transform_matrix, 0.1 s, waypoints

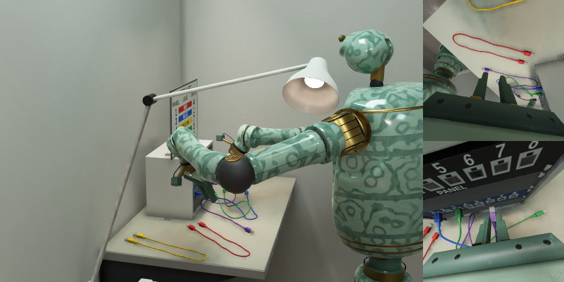R 625 34 913, 52 22 -83, 39 -92 1, 13. L 448 306 966, -13 -45 -89, 96 -27 -1, 25. Base. Camera -507 1544 1534, 59 -77 -24, -79 -61 0
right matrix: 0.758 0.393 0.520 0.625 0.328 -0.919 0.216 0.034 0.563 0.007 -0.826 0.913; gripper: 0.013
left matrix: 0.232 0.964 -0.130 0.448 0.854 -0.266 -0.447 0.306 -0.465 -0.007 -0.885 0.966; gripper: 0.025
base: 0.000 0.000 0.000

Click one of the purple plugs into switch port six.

right matrix: 0.759 0.390 0.521 0.627 0.326 -0.921 0.215 0.035 0.564 0.007 -0.826 0.913; gripper: 0.000
left matrix: 0.242 0.962 -0.127 0.447 0.858 -0.273 -0.435 0.306 -0.453 -0.004 -0.891 0.966
base: 0.001 0.000 0.001
